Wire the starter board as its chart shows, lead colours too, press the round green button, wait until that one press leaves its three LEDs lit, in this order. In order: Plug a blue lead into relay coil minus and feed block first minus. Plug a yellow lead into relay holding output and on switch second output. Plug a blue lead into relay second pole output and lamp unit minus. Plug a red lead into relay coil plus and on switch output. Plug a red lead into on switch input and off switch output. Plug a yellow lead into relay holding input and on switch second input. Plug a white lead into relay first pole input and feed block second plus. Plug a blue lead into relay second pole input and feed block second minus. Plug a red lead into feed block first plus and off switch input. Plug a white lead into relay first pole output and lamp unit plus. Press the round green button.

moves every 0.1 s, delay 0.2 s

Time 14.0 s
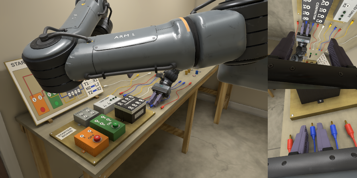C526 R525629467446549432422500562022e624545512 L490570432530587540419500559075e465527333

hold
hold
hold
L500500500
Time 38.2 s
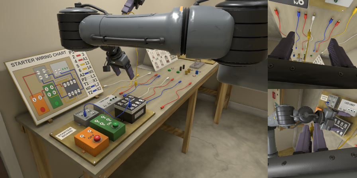C526 R490513480455565439501569572011e599482509 L491588466530587540419500559075e470516365

R499497500 L500502500
hold
hold
hold
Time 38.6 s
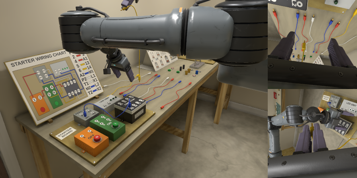C526 R490509480455565439501569572011e598479508 L491590467529587540419500559075e470518365

hold
hold
hold
hold
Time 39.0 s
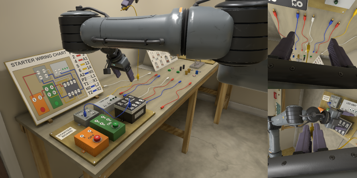C526 R490509480455565439501569572011e599479508 L491590467529587540419500559075e470518365

hold
hold
hold
hold
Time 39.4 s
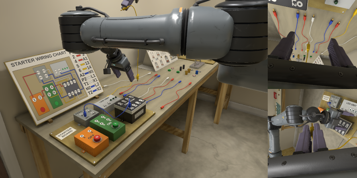C526 R490509480455565439501569572011e599479508 L491590467529587540419500559075e470518365

hold
hold
hold
hold
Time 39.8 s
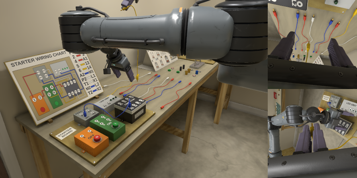C526 R490509480455565439501569572011e599479508 L491590467529587540419500559075e470518365

hold
hold
hold
hold
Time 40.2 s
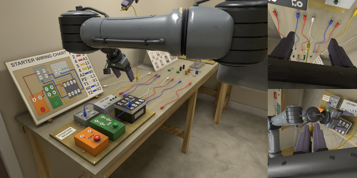C526 R490509480455565439501569572011e599479508 L491590467529587540419500559075e470518365

hold
hold
hold
hold
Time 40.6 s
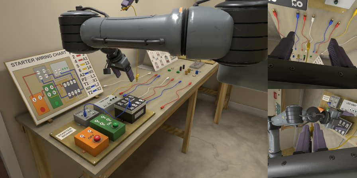C526 R490509480455565439501569572011e599479508 L491590467529587540419500559075e470518365

hold
L504504506500500500460
L510509513500500500460
L516515520499500500460
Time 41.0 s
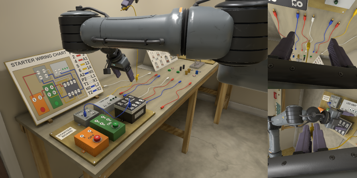C526 R490509480455565439501569572011e599479508 L491590467529587540419500559075e470518365

L519517525
L520513526500500500460
L518508523
L513503518
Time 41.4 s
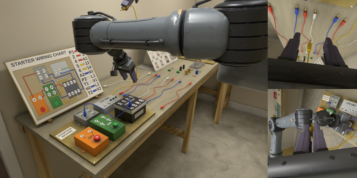C526 R490509480455565439501569572011e599479508 L499596477530587539419501559045e475521375

L509501513
L505500508
L503500504500500500473
hold
